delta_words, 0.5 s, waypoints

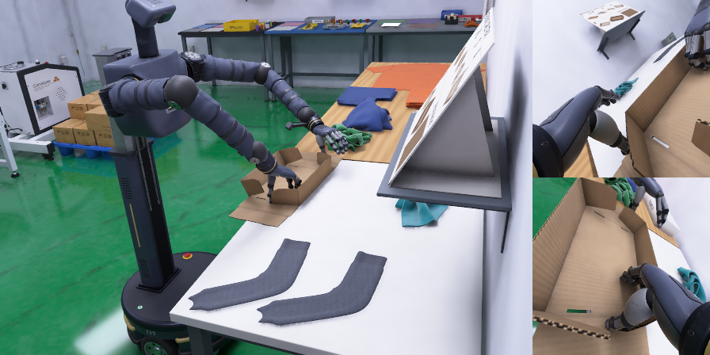R -3 759 1472, 1 100 -1, 77 0 64, 83, tips 15 -1 125, 22 95 126, 4 99 124, -13 97 121, -27 96 107. L 196 712 1673, 26 83 -49, -38 56 74, 96, tips 15 13 123, 21 -106 124, 4 -106 125, -12 -107 121, -28 -105 102. Base. Camera 1575, -3 42 91, 100 8 0

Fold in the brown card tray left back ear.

R left 4 down 12 near 1 tipnear 1 tipleft 2t500499500i500501500m501497501r500500500l500501499 L left 30 down 2 near 28 tipaway 0t501500501i500501500m500500500r500500500l500500500 B500500500
